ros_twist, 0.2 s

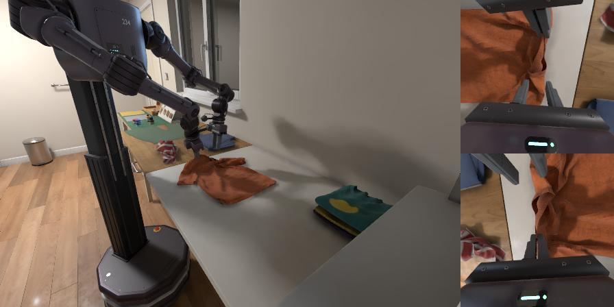R 306 184 887, -12 34 -93, 81 -50 -29, 3. L 367 278 917, -6 -17 -98, -85 52 -4, 34. Base. Camera 863 -622 1305, -39 84 -39, 91 41 -1

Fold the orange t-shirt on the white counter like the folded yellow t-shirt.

right_twist: {linear: {x: -0.021, y: 0.017, z: 0.024}, angular: {x: -0.19, y: -0.38, z: 0.00}}
right_gripper: {position: 0.004}
left_twist: {linear: {x: -0.013, y: 0.016, z: 0.058}, angular: {x: 0.00, y: 0.00, z: 0.00}}
left_gripper: {position: 0.034}
cmd_vel: {linear: {x: 0.000, y: 0.000}, angular: {z: 0.00}}
